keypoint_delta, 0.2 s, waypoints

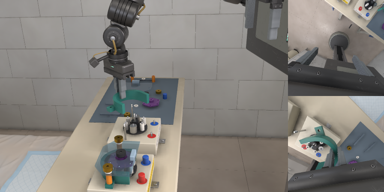R -102 484 1073, 0 100 0, -66 0 75, 12. L 283 220 854, 0 100 0, -18 0 98, 110. Base. Camera 623, -2 42 91, 100 4 0

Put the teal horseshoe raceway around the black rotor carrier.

R499499477493500512504500490 L500500499 B500500500
